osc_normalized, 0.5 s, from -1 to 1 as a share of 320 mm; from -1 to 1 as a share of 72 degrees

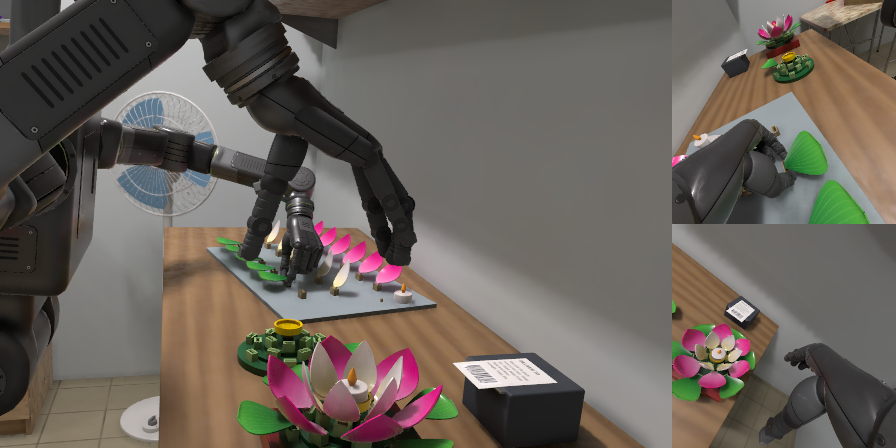R 329 -462 302, 0 0 -100, 100 0 0, 96, tips 15 -12 123, 21 106 124, 4 106 125, -13 107 122, -28 104 102. L 451 325 30, -25 -5 -97, -21 98 0, 6, tips 15 -31 124, 16 -60 125, 6 -44 73, -10 -40 64, -21 -39 58. Base. Camera 209 -941 425, 26 94 -21, 97 -25 6

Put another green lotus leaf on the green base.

[0.000, 0.000, 0.000, 0.000, 0.000, 0.000, -1.00, 0.000, 0.000, 0.000, 0.000, 0.000, 0.000, 0.000, 0.000, 0.000, 0.000, 0.000, 0.000, 0.000, 0.000, 0.000, 0.005, 0.002, 0.011, 0.000, 0.000, 0.000, 1.00, 0.001, -0.006, -0.001, 0.001, 0.009, -0.002, 0.000, -0.001, -0.013, 0.000, 0.000, -0.014, -0.001, -0.002, -0.010, 0.000, 0.000, 0.000]
